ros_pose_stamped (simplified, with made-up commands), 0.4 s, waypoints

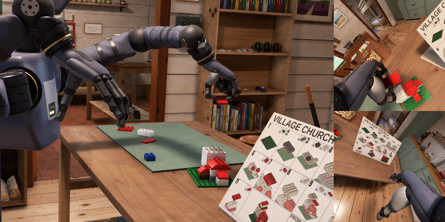R 330 -502 1108, 0 0 -100, 100 0 0, 96, tips 15 -12 123, 21 106 124, 4 106 125, -13 107 122, -28 104 102. L 635 62 1057, 0 0 -100, -99 -12 0, 16, tips 16 -24 107, 18 -66 108, 6 -45 62, -10 -43 56, -22 -42 51. Base. Camera 485 -1348 1295, -1 98 -19, 100 2 5
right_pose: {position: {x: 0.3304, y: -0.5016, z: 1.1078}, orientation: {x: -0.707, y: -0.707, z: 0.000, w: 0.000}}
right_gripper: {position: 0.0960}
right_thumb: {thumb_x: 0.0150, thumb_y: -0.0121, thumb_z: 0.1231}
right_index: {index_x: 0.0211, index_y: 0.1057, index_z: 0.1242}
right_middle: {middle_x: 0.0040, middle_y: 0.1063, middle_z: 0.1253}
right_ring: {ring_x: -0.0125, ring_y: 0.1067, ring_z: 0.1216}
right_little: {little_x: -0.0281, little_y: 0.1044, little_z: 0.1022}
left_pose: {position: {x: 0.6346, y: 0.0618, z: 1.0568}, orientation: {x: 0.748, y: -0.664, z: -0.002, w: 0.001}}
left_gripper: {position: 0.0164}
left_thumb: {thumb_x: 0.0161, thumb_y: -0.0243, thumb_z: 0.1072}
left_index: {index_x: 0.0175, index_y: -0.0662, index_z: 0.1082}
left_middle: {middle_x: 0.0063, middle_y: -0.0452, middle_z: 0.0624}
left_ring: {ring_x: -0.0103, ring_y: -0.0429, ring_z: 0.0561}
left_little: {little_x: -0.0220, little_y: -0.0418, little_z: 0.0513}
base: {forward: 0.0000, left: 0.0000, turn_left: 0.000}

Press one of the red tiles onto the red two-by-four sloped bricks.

right_pose: {position: {x: 0.3305, y: -0.5005, z: 1.1085}, orientation: {x: -0.707, y: -0.707, z: 0.000, w: 0.000}}
left_pose: {position: {x: 0.6367, y: 0.0582, z: 0.9217}, orientation: {x: 0.751, y: -0.661, z: -0.002, w: 0.001}}
left_gripper: {position: 0.0014}
left_thumb: {thumb_x: 0.0153, thumb_y: -0.0271, thumb_z: 0.1052}
left_index: {index_x: 0.0188, index_y: -0.0580, index_z: 0.1049}
left_middle: {middle_x: 0.0064, middle_y: -0.0445, middle_z: 0.0632}
left_ring: {ring_x: -0.0106, ring_y: -0.0424, ring_z: 0.0557}
left_little: {little_x: -0.0216, little_y: -0.0417, little_z: 0.0513}
base: {forward: 0.0001, left: 0.0000, turn_left: 0.000}
